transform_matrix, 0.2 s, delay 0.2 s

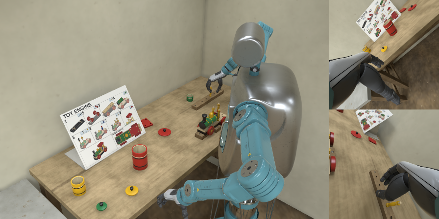R 235 -603 124, 3 1 -100, 99 15 3, 26, tips 14 26 124, 21 67 125, 4 68 125. L 285 375 108, 1 0 -100, -89 45 -1, 96, tips 15 12 123, 21 -106 124, 4 -106 125. Base. Camera 119 1194 1092, 20 -82 -53, -97 -23 -1
right matrix: -0.153 0.988 0.032 0.235 0.988 0.153 0.010 -0.603 0.005 0.033 -0.999 0.124; gripper: 0.026; thumb: 0.014 0.026 0.124; index: 0.021 0.067 0.125; middle: 0.004 0.068 0.125
left matrix: -0.452 -0.892 0.005 0.285 -0.892 0.452 -0.002 0.375 -0.001 -0.006 -1.000 0.108; gripper: 0.096; thumb: 0.015 0.012 0.123; index: 0.021 -0.106 0.124; middle: 0.004 -0.106 0.125
base: 0.000 0.000 0.000

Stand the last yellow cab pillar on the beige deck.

right matrix: 0.067 0.998 0.006 0.258 0.998 -0.067 -0.002 -0.689 -0.002 0.006 -1.000 0.130; thumb: 0.015 0.026 0.124
